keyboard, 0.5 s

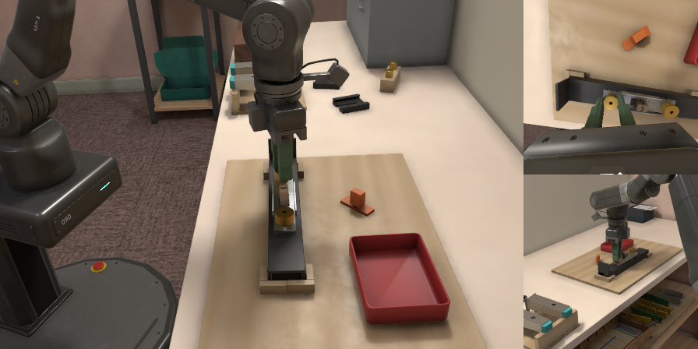R 9 409 667, 0 100 0, 23 0 -97, 24. Camera 482, -3 53 85, 100 6 0

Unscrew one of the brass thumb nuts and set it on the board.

> d1 r1 s1 q60 x24
